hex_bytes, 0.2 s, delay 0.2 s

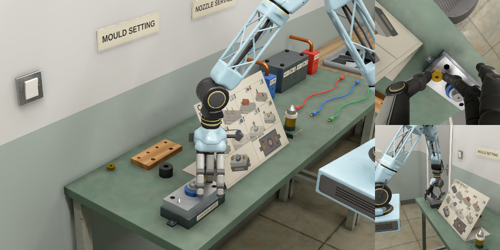R 86 932 1498, -1 100 -1, 4 -1 -100, 23, tips 0 -25 175, 30 97 175, 0 21 177, -30 100 174. Base. Camera 1023, 1 45 89, 100 -2 0

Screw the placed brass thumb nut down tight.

7FE7FF7F47F980945DD398007E57FB80080080080081C7F7800800800800800800
